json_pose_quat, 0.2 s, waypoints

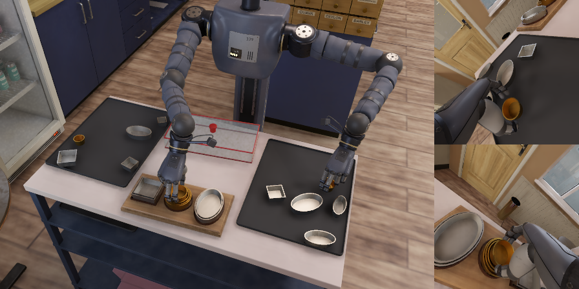R 755 -22 71, 0 0 -100, 100 0 0, 54, tips 15 10 125, 24 79 125, 6 79 125, -10 42 56, -22 42 51. L 509 440 40, 0 0 -100, -97 25 0, 60, tips 15 -9 125, 24 -84 125, 6 -84 126, -10 -40 66, -22 -39 59. Base. Camera 1499 353 1039, -70 -23 -68, -33 94 2
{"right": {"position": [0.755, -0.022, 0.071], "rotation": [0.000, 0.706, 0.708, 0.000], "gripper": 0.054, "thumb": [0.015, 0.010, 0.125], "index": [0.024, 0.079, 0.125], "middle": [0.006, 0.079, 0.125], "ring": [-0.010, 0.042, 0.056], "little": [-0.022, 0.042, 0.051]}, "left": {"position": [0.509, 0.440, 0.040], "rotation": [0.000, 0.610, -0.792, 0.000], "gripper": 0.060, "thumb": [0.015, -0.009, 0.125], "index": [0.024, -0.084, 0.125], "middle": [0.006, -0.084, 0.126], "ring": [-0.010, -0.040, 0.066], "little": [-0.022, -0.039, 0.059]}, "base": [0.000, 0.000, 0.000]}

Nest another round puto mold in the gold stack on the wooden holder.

{"right": {"position": [0.755, -0.023, 0.068], "rotation": [0.000, 0.706, 0.708, 0.001], "gripper": 0.039, "thumb": [0.015, 0.016, 0.124], "index": [0.024, 0.075, 0.125], "middle": [0.006, 0.076, 0.125], "ring": [-0.011, 0.042, 0.056]}, "left": {"position": [0.508, 0.439, 0.033], "rotation": [-0.001, 0.610, -0.792, 0.001], "gripper": 0.053, "thumb": [0.015, -0.013, 0.125], "index": [0.024, -0.080, 0.125], "middle": [0.006, -0.080, 0.126]}}
